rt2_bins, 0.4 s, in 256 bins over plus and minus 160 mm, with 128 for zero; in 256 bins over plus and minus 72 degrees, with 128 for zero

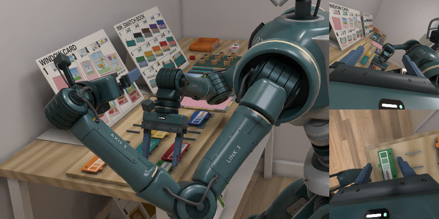R 341 194 61, 0 43 -90, 100 1 1, 72. L 390 317 311, 8 -99 -7, -94 -10 33, 110. Base. Camera -123 1216 652, 37 -85 -37, -92 -38 -5

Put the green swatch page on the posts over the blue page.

0 131 128 117 128 128 128 88 128 128 128 128 128 128 0 128 128 128
